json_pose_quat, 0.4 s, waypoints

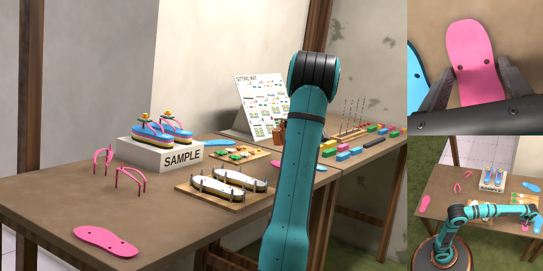R 561 -530 19, 0 0 -100, -34 94 0, 64. Camera -636 732 526, 80 -55 -25, -54 -83 11
{"arm": {"position": [0.561, -0.530, 0.019], "rotation": [0.002, -0.173, 0.985, 0.001], "gripper": 0.064}}

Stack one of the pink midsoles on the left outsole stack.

{"arm": {"position": [0.561, -0.531, 0.013], "rotation": [0.000, -0.173, 0.985, -0.002], "gripper": 0.056}}
